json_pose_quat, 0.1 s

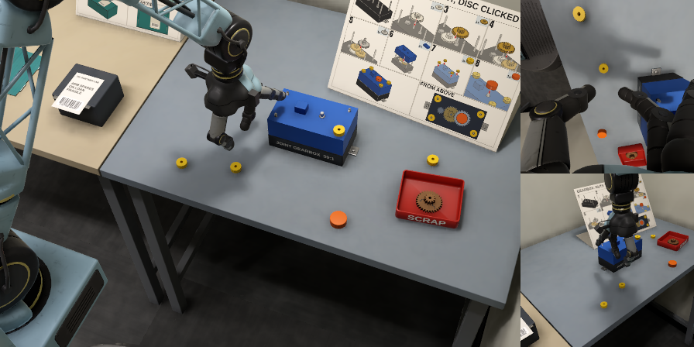R 582 -190 131, 0 0 -100, 98 -20 0, 36, tips 0 -31 176, 30 123 158, 0 28 178, -30 125 157. Base. Camera -259 -683 1291, 52 28 -80, 39 -92 -6
{"arm": {"position": [0.582, -0.190, 0.131], "rotation": [0.001, 0.773, 0.634, -0.001], "gripper": 0.036, "thumb": [0.000, -0.031, 0.176], "index": [0.030, 0.123, 0.158], "middle": [0.000, 0.028, 0.178], "ring": [-0.030, 0.125, 0.157]}, "base": [0.000, 0.000, 0.000]}

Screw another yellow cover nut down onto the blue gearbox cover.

{"arm": {"position": [0.577, -0.180, 0.096], "rotation": [0.001, 0.666, 0.746, -0.002], "index": [0.030, 0.126, 0.156]}}
